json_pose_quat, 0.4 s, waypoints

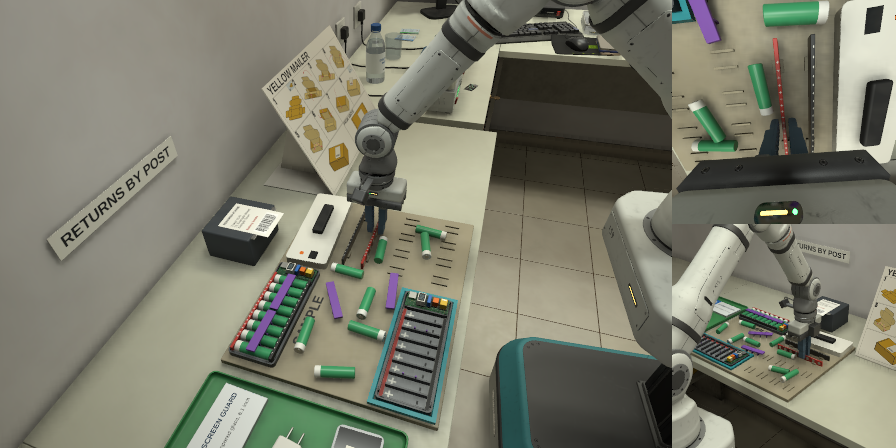R 619 -18 785, 0 0 -100, 99 -11 0, 13. Base. Camera 515 664 1408, 20 -72 -66, -97 -23 -5
{"arm": {"position": [0.619, -0.018, 0.785], "rotation": [0.000, -0.745, -0.667, 0.002], "gripper": 0.013}, "base": [0.000, 0.000, 0.000]}

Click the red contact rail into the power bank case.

{"arm": {"rotation": [-0.001, -0.745, -0.667, 0.001], "gripper": 0.000}}
